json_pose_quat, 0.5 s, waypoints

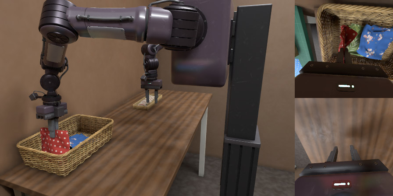R 349 -273 132, 0 0 -100, 100 -1 0, 39. L 567 229 123, 0 13 -99, 0 -99 -13, 3. Base. Camera -78 786 489, 38 -88 -29, -92 -39 -3
{"right": {"position": [0.349, -0.273, 0.132], "rotation": [0.000, -0.710, -0.704, -0.001], "gripper": 0.039}, "left": {"position": [0.567, 0.229, 0.123], "rotation": [0.064, -0.998, 0.000, 0.001], "gripper": 0.003}, "base": [0.000, 0.000, 0.000]}

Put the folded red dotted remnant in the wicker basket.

{"right": {"position": [0.349, -0.273, 0.131], "rotation": [-0.001, -0.710, -0.704, -0.001]}, "left": {"position": [0.566, 0.196, 0.097], "rotation": [0.101, -0.995, 0.001, -0.001]}}
